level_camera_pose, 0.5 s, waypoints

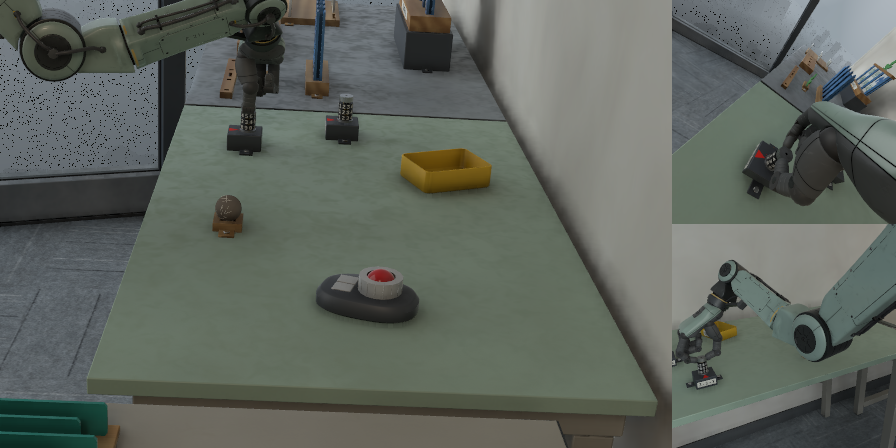R -120 599 1952, 0 100 0, -1 0 100, 10, tips 23 36 129, 24 75 131, 8 54 84, -13 51 75. Camera 1416, 2 38 92, 100 -6 0
R470650738500600500499500600010t500500500i500500500m500500500r500500500

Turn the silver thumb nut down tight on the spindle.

Rt485500500i513500500
